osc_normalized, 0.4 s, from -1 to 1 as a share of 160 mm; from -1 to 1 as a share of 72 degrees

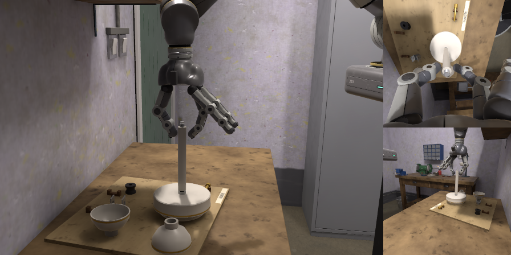R 659 -1 240, -3 1 -100, -89 46 3, 28, tips 0 -26 176, 30 125 157, 0 25 178, -30 125 157. Camera 856 937 482, -22 -94 -24, -97 23 1

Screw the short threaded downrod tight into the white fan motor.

[-0.001, 0.000, 0.000, 0.000, 0.000, 0.011, 0.76, 0.000, 0.031, 0.000, 0.000, 0.000, 0.000, 0.000, -0.027, 0.000, 0.000, 0.000, 0.000]
